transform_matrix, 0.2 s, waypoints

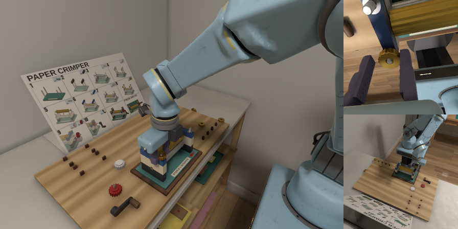R 439 184 932, 1 0 -100, 1 -100 0, 37. Camera 207 479 1277, 50 -69 -52, -81 -59 2
matrix: 1.000 0.012 0.006 0.439 0.012 -1.000 0.000 0.184 0.006 0.000 -1.000 0.932; gripper: 0.037

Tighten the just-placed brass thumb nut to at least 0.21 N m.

matrix: 0.950 0.312 0.000 0.444 0.312 -0.950 -0.005 0.182 -0.002 0.005 -1.000 0.932
